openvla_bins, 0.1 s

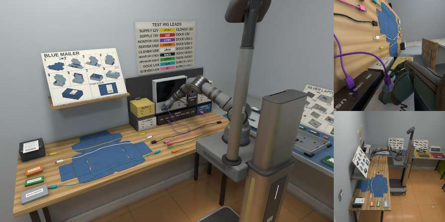R -13 -11 1598, -33 56 76, -82 23 -53, 14, tips 16 21 90, 15 58 92, 5 36 58. Base. Camera 753, -1 -92 -40

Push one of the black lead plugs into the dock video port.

129 124 125 128 128 128 43 128 128 128 128 128 128 128 128 128 128 128 128
